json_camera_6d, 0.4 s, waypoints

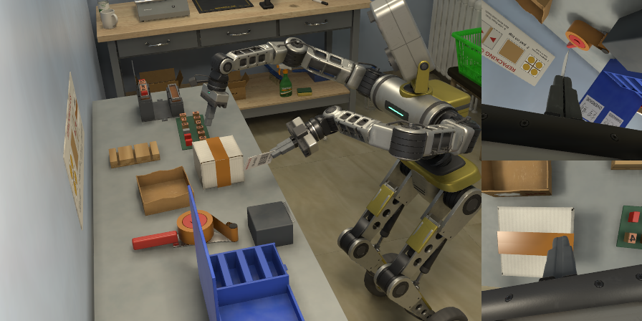R -112 -132 1991, -24 90 36, -47 -43 77, 0. L 101 -23 1737, -87 49 -1, 43 75 -51, 0. Base. Camera 1096, -6 -85 -52
{"right": {"position": [-0.112, -0.132, 1.991], "rotation": [-0.845, -0.017, -0.534, -0.475, -0.434, 0.766], "gripper": 0.000}, "left": {"position": [0.101, -0.023, 1.737], "rotation": [0.243, 0.445, 0.862, 0.430, 0.747, -0.507], "gripper": 0.000}, "base": [0.000, 0.000, 0.000]}

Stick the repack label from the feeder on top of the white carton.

{"right": {"position": [-0.111, -0.132, 1.990], "rotation": [-0.844, -0.022, -0.536, -0.475, -0.436, 0.765], "gripper": 0.000}, "left": {"position": [0.073, -0.036, 1.759], "rotation": [0.074, -0.156, 0.985, 0.461, 0.881, 0.105], "gripper": 0.000}, "base": [0.000, 0.000, 0.000]}
